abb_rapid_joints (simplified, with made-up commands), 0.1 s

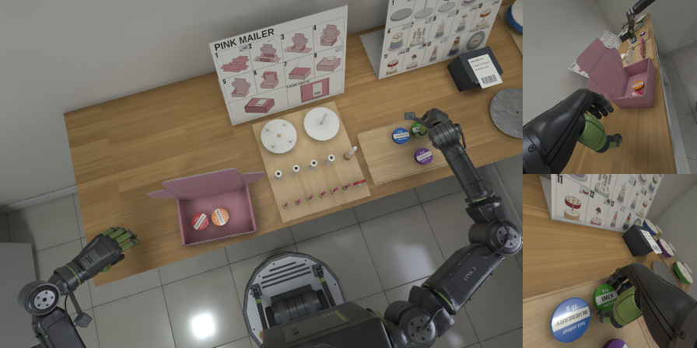R joints 90 70 -90 76 58 -70 61, 542 -572 25, 1 0 -100, 65 -76 0, 50, tips 15 14 125, 21 79 126, 4 78 126, -12 71 121, -27 74 109. L joints 65 82 -40 83 127 -86 -54, 427 423 164, 13 -22 -97, -47 84 -26, 44, tips 15 -17 125, 21 -77 125, 4 -77 125, -12 -77 122, -28 -79 109. Torso joints 320. Base. Camera 324 67 1050, 22 -6 -97, -30 -95 0
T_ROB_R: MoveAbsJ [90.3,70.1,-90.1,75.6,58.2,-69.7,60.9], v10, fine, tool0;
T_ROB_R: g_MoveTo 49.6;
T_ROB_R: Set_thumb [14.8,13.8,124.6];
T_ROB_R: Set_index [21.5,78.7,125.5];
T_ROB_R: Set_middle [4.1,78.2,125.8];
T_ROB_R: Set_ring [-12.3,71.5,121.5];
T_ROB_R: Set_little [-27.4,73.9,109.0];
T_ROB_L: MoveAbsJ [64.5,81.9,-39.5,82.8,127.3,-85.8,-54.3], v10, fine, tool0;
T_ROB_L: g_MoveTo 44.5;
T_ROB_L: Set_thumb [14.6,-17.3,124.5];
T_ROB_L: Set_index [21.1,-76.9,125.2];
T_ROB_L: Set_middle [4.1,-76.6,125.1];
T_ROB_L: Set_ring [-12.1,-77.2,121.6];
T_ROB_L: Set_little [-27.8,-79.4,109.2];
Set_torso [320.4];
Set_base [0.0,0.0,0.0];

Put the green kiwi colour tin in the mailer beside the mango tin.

T_ROB_R: MoveAbsJ [92.3,70.0,-88.7,75.6,58.6,-72.6,59.1], v80, fine, tool0;
T_ROB_R: g_MoveTo 35.2;
T_ROB_R: Set_thumb [15.5,28.0,123.2];
T_ROB_R: Set_index [21.0,69.9,124.4];
T_ROB_R: Set_middle [4.5,71.6,124.5];
T_ROB_R: Set_ring [-12.3,71.4,121.5];
T_ROB_R: Set_little [-27.4,73.7,109.0];
T_ROB_L: MoveAbsJ [64.5,82.0,-39.5,82.8,127.4,-85.8,-54.4], v10, fine, tool0;
T_ROB_L: g_MoveTo 44.8;
T_ROB_L: Set_thumb [14.8,-16.9,124.6];
T_ROB_L: Set_index [21.1,-77.1,125.2];
T_ROB_L: Set_middle [4.0,-75.9,124.6];
T_ROB_L: Set_ring [-12.1,-77.0,121.5];
T_ROB_L: Set_little [-27.8,-79.3,109.2];
Set_base [0.1,0.1,0.0];
